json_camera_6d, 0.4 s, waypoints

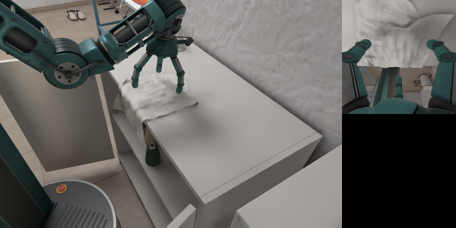R -41 -106 754, -15 78 60, 0 61 -79, 135, tips 0 -76 152, 65 38 152, -66 38 152. Camera 1287, 1 -74 -67
{"arm": {"position": [-0.041, -0.106, 0.754], "rotation": [0.989, 0.115, 0.092, 0.003, 0.611, -0.791], "gripper": 0.135, "thumb": [0.000, -0.076, 0.152], "index": [0.065, 0.038, 0.152], "middle": [-0.066, 0.038, 0.152]}}

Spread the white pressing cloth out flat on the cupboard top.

{"arm": {"position": [-0.043, -0.083, 0.780], "rotation": [0.989, 0.115, 0.091, 0.002, 0.611, -0.792], "gripper": 0.135, "thumb": [0.000, -0.076, 0.152], "index": [0.065, 0.038, 0.152], "middle": [-0.065, 0.038, 0.152]}}
